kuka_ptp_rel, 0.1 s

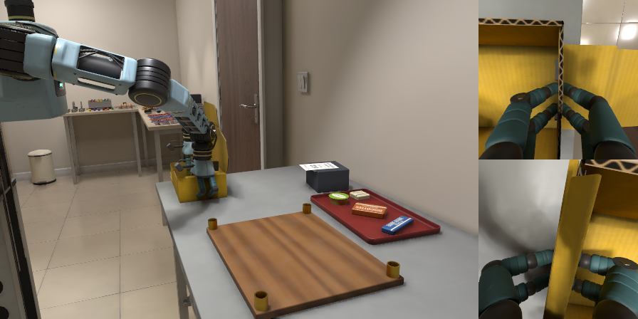R joints 77 5 -119 58 96 -62 -41, 490 -43 2, -7 -3 -100, -10 99 -3, 7, tips 19 -11 106, 19 12 105, -19 8 108, -19 -17 106. L joints 81 29 -117 73 93 -59 -48, 509 183 23, -4 0 -100, 6 100 0, 0, tips 19 8 130, 19 -5 130, -19 -5 131, -19 7 132. Torso joints 768. Base. Camera 236 -1130 401, 32 92 -24, 94 -34 -4

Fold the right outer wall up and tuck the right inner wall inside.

R: PTP_REL {A1 -0.59, A2 -0.66, A3 0.18, A4 -1.40, A5 0.23, A6 -0.47, A7 -1.57}
R: GRIP(5.2)
R: SET_middle({middle_x 0.0, middle_y -5.0, middle_z -4.3})
L: PTP_REL {A1 -0.05, A2 -0.07, A3 0.03, A4 -0.17, A5 0.07, A6 -0.03, A7 -0.11}
